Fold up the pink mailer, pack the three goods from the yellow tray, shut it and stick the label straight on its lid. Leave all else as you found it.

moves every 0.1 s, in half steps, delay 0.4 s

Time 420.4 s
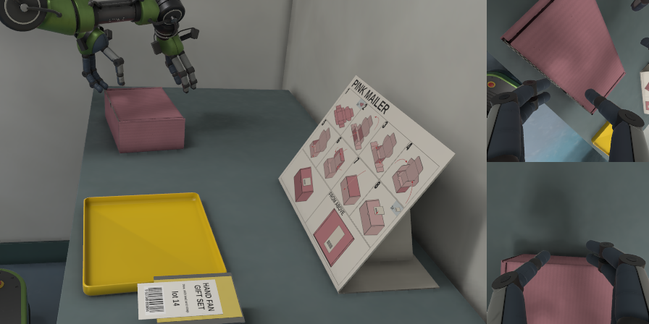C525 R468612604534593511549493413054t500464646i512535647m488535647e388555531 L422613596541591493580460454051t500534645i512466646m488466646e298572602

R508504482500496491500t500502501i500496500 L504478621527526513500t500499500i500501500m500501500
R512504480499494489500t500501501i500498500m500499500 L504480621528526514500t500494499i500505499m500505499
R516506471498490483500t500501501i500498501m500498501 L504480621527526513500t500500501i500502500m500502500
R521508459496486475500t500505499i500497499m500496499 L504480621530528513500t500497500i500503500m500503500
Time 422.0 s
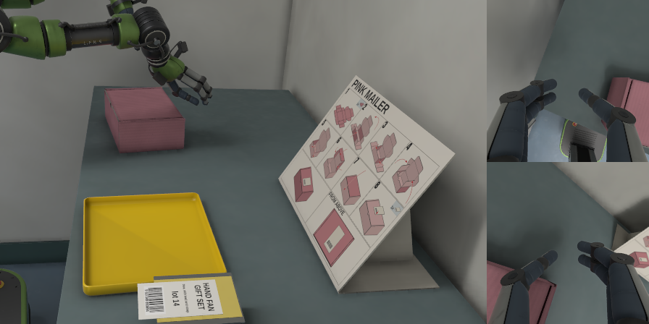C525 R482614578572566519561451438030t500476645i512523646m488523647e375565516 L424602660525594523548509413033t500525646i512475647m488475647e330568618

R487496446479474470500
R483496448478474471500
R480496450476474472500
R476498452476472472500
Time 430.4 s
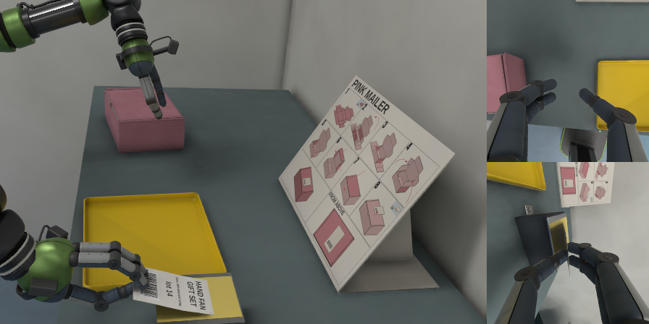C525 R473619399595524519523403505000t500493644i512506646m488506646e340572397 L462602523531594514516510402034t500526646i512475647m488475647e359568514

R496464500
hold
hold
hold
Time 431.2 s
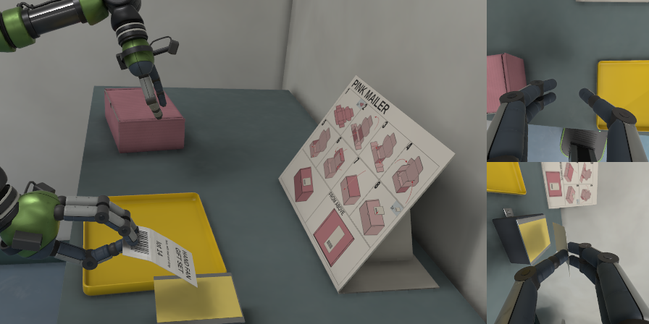C525 R470603399596521519521402504000t500493644i512506646m488506647e334572398 L462602523531594514516510402034t500526646i512475647m488475647e359568514

B488532499
B485541499
B482548499
B480554498
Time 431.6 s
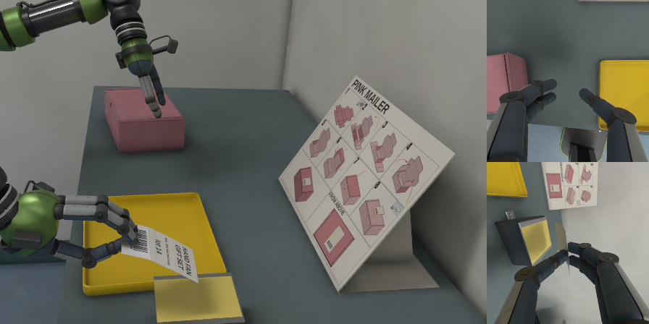C525 R468603403596521519521402504000t500493644i512506646m488506647e332572403 L460602527531594515516510402034t500526646i512475647m488475647e357568519

B479558498
B477561499
B476563499
B476563498
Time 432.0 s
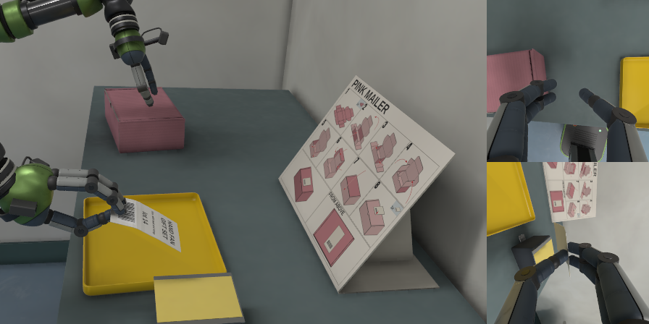C525 R461603420596521519521402504000t500493644i512506646m488506647e326572417 L453602545531594514516510402034t500526646i512475647m488475647e352568533

B477562498
B478560499
B479556499
B481551498
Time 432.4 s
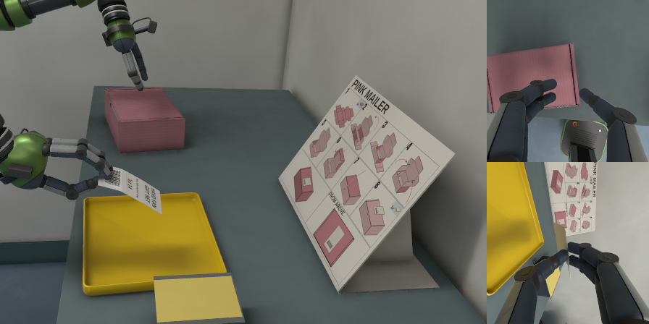C525 R449603450596521518521402504000t500493644i512506646m488506647e313572450 L442602574532594514515510402034t500526646i512475647m488475647e339568566

B483544498
B486536499
B489528500
B493519500
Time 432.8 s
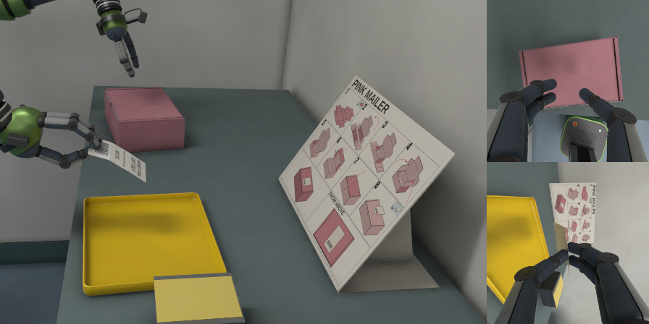C525 R439603474596521517521402504000t500493644i512506646m488506647e303572474 L433602598532594514515509402034t500526646i512475647m488475647e330567590

B497510500
hold
hold
hold
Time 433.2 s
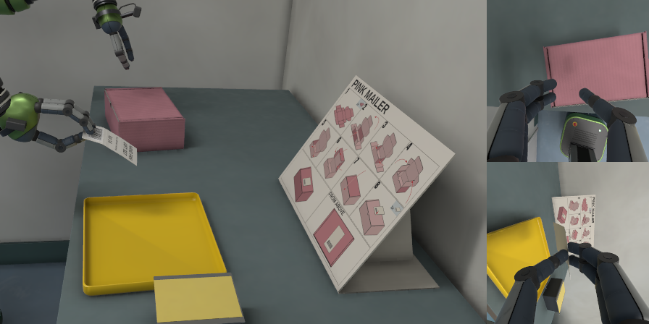C525 R434602487596521517521402504000t500493644i512506646m488506647e298572487 L428602611532594514515509402034t500526646i512475647m488475647e325567603

hold
hold
hold
hold
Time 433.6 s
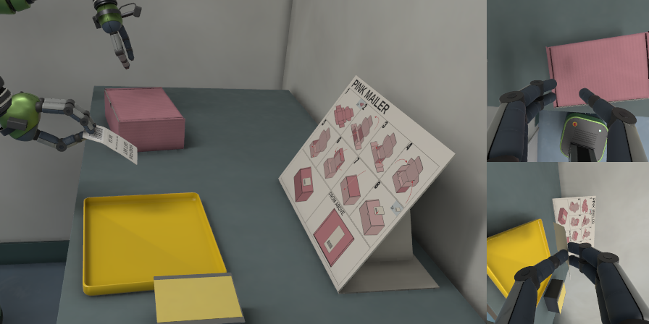C525 R434603486596521517521402504000t500493644i512506646m488506647e298572488 L428602611531594514515510402034t500526646i512475647m488475647e325567604

hold
hold
hold
hold
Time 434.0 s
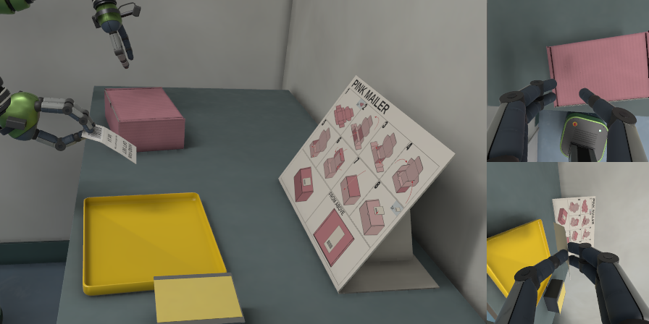C525 R434603487596521517521402504000t500493644i512506646m488506647e298572488 L428602611532594514515509402034t500526646i512475647m488475647e325568604

hold
R498500547500498500500 L520500487t500503500i500498500m500498500
R498500592500496500500 L543504474t500504500i500496500m500496500
R496502627500494500500 L561506465t500505500i500495500m500496500
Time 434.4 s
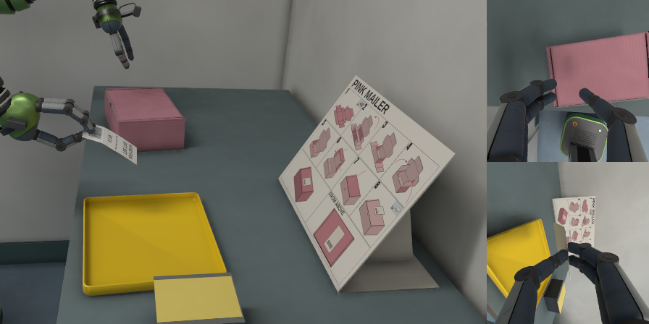C525 R434603487596521517521402504000t500493644i512506646m488506647e298572488 L428602611532594514515510402034t500526646i512475647m488475647e325568604

R496502634500492500500 L563508466m500496500
R495502637501492502500 L563506466t500504500i500496500m500496500
R494500635501492502500 L562504464t500503500i500496500m500496500
R494502635499492503500 L563504461t500504500i500495500m500495500
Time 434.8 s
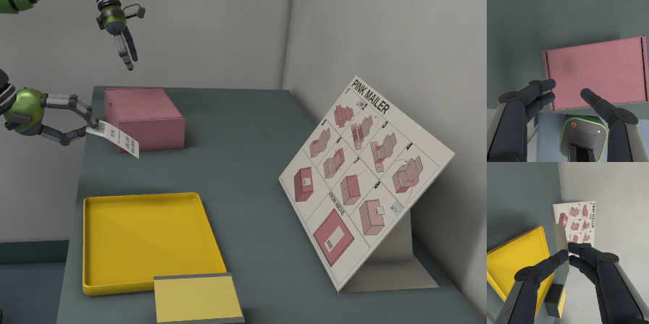C525 R434603496596521519521402504000t500493644i512506646m488506647e298572488 L432602608531594514515510402039t500529646i512473647m488473647e328567604

R494502635498492501500 L564504463t500504500
R497500636500492500500 L564504463t500505500i500496500m500495500
R496502634501492502500t500508497i500492496m500492496 L559504466i500497500m500497500
R496500634501490502500 L541502475t500502500
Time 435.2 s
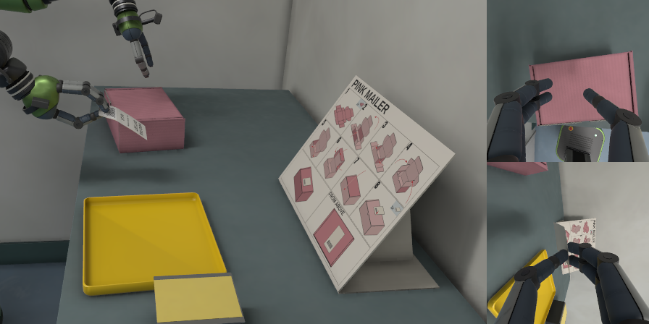C525 R433604520595522522522402505000t500493644i512506646m488506647e299572488 L444604602531594514515510402047t500533646i512468647m488468647e337563603

R494500635 L518500488
R494500635500492500500
R494500635498492501500
R494502635499490503500
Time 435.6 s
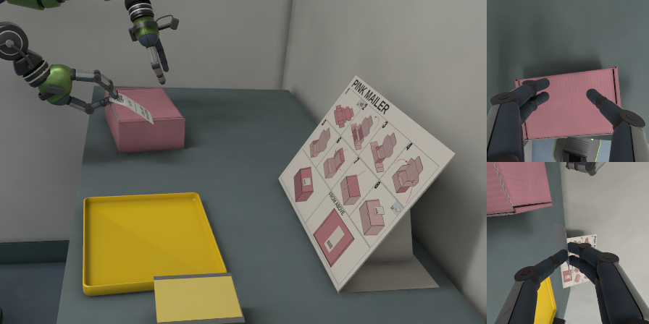C525 R433604547594523527522403506000t500493645i512506646m488506646e308571493 L456605596531594514515510402057t500538646i512464647m488464647e349556601

R496504632499492503500
R506514608498494505500
R512524577498496508500
R511522542
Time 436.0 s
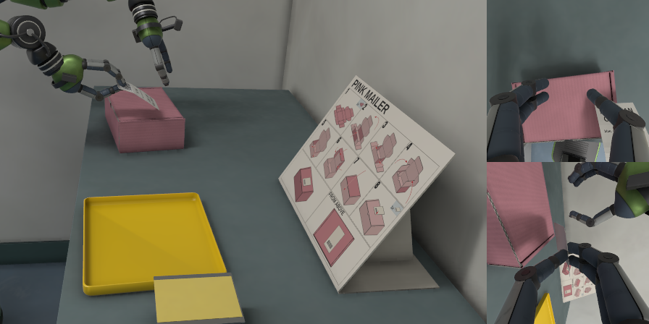C525 R433604568592523530522403508000t500493645i512506646m488506646e314570499 L457605595532594514515510402057t500538646i512464647m488464647e350556601

hold
R501502502501498502500
hold
hold
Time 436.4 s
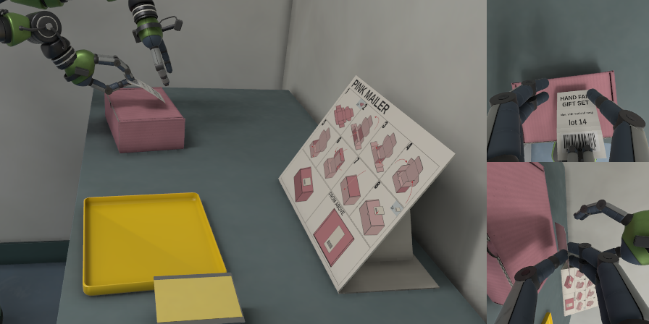C525 R434608586591527533525404510000t500493645i512506646m488506646e323565511 L457605595532594514515509402057t500538646i512464647m488464647e350556601

R497508499498500505500 L496506497497500504500
R498516501496500509500 L496516497498500508500t500495500i500503500m500503500
R496526502492500515500 L495522498495500512500t500497500
R496528500493500520500 L494522497496500514500t500496500i500504500m500504500
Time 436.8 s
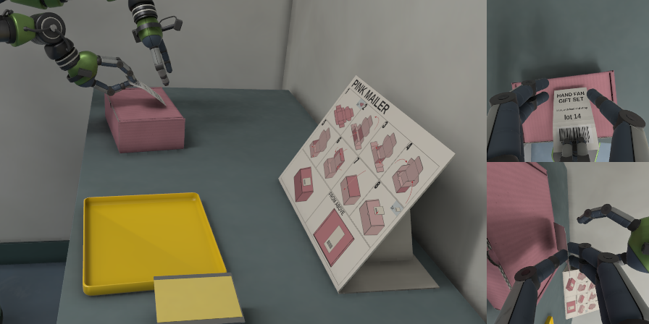C525 R435609587590528534526404510000t500493645i512506646m488506646e325564513 L456605595532594514515509402057t500538646i512464647m488464647e350556601

R495530498491500525500 L492522498496500514500t500489498i500509499m500509499
R494528497490500528500 L494522497495500512500t500495500i500505500m500505500
R494526497488500529500 L494524497495500512500t500496500i500505500m500505500
R494526497489500531500 L494524497495500512500t500497500i500503500m500503500
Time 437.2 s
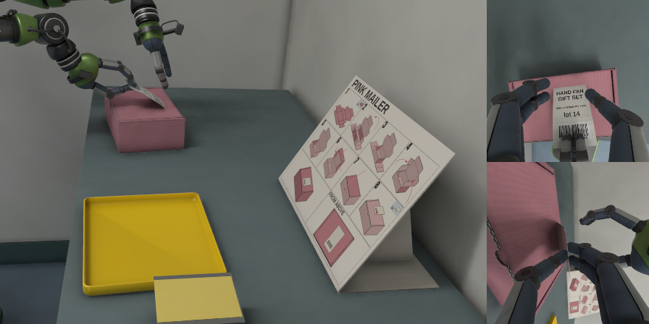C525 R435612588588534533532406512000t500493645i512506646m488506646e327563514 L456608595527596512514508401052t500535646i512466647m488466647e351555601

R496524497489500531500 L494522497495500512500t500497500
R497522499488500529500 L494524497495500512500t500494499i500504499m500504499
R499514498491500521500 L491526496496500509500t500488497i500510498m500510498
L491526496t500498500i500501500m500501500
